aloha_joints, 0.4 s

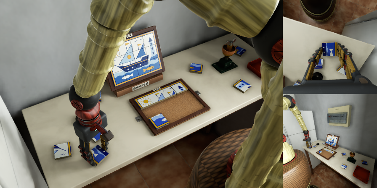R joints -43 20 40 97 0 22 19, 394 335 851, 0 0 -100, -39 92 0, 56. Torso joints 283. Camera -139 424 1663, 63 -30 -72, -43 -90 0
[-0.744, 0.353, 0.704, 1.691, 0.003, 0.390, 0.337, 0.42, 0.283]

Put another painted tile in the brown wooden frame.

[-0.651, 0.260, 0.713, 1.779, 0.001, 0.382, 0.043, 0.38, 0.283]
